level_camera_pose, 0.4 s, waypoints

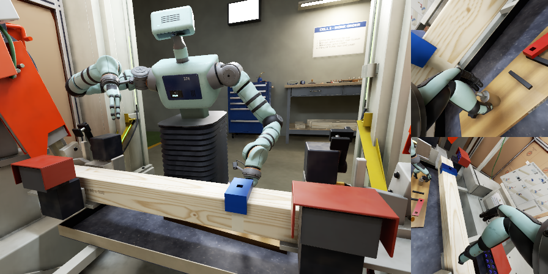R -323 72 761, 0 100 1, 32 1 -95, 81, tips 13 -10 103, 18 89 104, 3 90 105. L 117 412 658, 0 100 0, 44 0 90, 39, tips 13 -14 104, 18 -66 105, 3 -66 105. Base. Camera 870, -1 21 98, 100 4 0
R419518440500600501532501405081t500500500i500500500m500500500 L529603415500600500544500590039t500500500i500500500m500500500 B500500500

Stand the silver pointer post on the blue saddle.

R419518440500600500532500405081 L529607415500600500544500590026t500491500i500509500m500509500 B500499500
